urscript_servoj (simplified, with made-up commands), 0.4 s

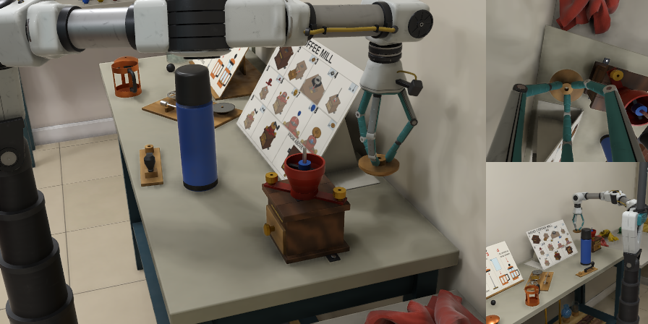R joints 100 50 -112 46 -75 83 19, 654 -482 157, 1 0 -100, -91 42 -1, 20, tips 0 -17 198, 14 8 198, -14 9 198. Torso joints 471. Base. Camera -64 -1376 733, 38 80 -46, 89 -44 -4
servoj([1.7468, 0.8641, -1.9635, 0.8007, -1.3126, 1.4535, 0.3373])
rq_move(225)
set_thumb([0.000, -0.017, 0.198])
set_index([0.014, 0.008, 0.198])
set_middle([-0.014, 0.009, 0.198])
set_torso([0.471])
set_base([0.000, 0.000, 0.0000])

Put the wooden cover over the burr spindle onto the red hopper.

servoj([1.9343, 0.9637, -1.9448, 0.9898, -1.3669, 1.6141, 0.3403])
rq_move(247)
set_thumb([0.000, -0.003, 0.194])
set_index([-0.003, -0.002, 0.191])
set_middle([0.004, -0.002, 0.190])
set_base([0.000, 0.000, -0.0003])
